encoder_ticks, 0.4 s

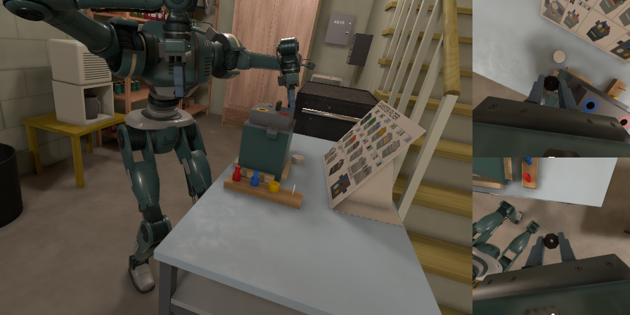R joints 124 55 -101 117 -67 91 11, 385 -202 295, 6 7 -100, 77 -64 0, 27. L joints 85 71 -69 131 -95 108 103, 363 311 228, 18 18 -97, 73 -69 0, 27. Torso joints 342. Base. Camera 1000 -583 433, -65 65 -39, 66 74 13
3454,2669,896,3378,1289,3079,2175,27,3017,2859,1268,3539,971,3271,3224,27,342,0,0,2048

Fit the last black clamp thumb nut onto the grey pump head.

3363,2570,946,3309,1286,2999,1904,18,3041,2794,1254,3555,996,3287,3306,18,342,0,0,2048
